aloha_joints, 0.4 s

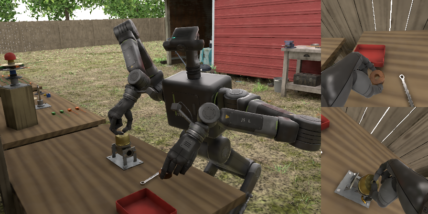R joints 163 9 -134 120 100 -49 103, 442 -47 971, 0 1 -100, 99 -15 0, 0, tips 17 36 106, 19 56 109, 7 45 63, -10 42 56, -22 42 51. L joints 88 72 -69 129 62 -68 89, 490 232 929, 16 -45 -88, -94 -34 0, 24, tips 15 -18 124, 15 -69 125, 7 -45 63, -10 -43 56, -22 -42 51. Torso joints 184. Base. Camera 1068 800 1378, -68 -68 -28, -70 71 -4
[1.540, 1.264, -1.208, 2.248, 1.074, -1.180, 1.561, 0.25, 0.015, -0.018, 0.124, 0.015, -0.069, 0.125, 0.007, -0.045, 0.063, -0.010, -0.043, 0.056, -0.022, -0.042, 0.051, 2.852, 0.160, -2.343, 2.101, 1.737, -0.854, 1.800, 0.00, 0.017, 0.036, 0.106, 0.019, 0.056, 0.109, 0.007, 0.045, 0.063, -0.010, 0.042, 0.056, -0.022, 0.042, 0.051, 0.184, 0.000, 0.000, 0.000]

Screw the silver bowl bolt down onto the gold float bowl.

[1.543, 1.266, -1.205, 2.249, 1.077, -1.181, 1.560, 0.09, 0.016, -0.030, 0.122, 0.016, -0.057, 0.122, 0.007, -0.045, 0.062, -0.010, -0.043, 0.056, -0.022, -0.042, 0.051, 2.581, 0.043, -2.111, 1.789, 1.968, -1.565, 2.447, 0.00, 0.019, 0.050, 0.098, 0.022, 0.041, 0.098, 0.007, 0.045, 0.063, -0.011, 0.042, 0.057, -0.022, 0.042, 0.051, 0.183, 0.000, 0.000, 0.000]
